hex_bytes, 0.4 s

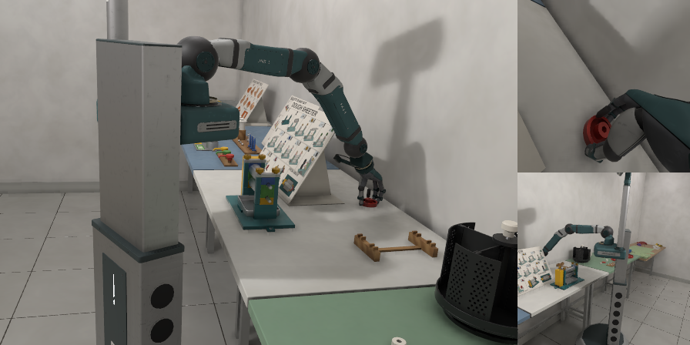R 421 524 1636, 0 100 0, 83 0 56, 52, tips 15 12 124, 21 79 125, 4 80 125. Base. Camera 1389, 2 26 96, 100 -6 0

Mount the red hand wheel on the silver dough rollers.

6C57EA63D73689C9289CD800800800800800800800800800800800800
